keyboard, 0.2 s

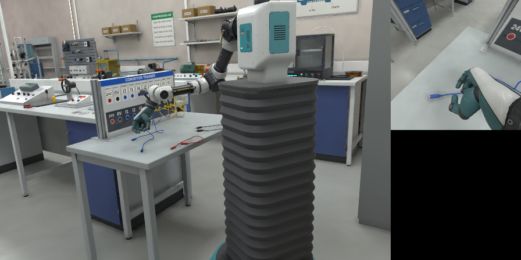R -291 403 1585, 11 83 -54, -89 32 32, 7, tips 17 31 107, 18 63 108, 7 43 74, -10 40 66, -21 39 59. Base. Camera 1256, -1 25 97, 100 6 0

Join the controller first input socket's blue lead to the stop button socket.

> d1 f2 s8 i1 q7 j5
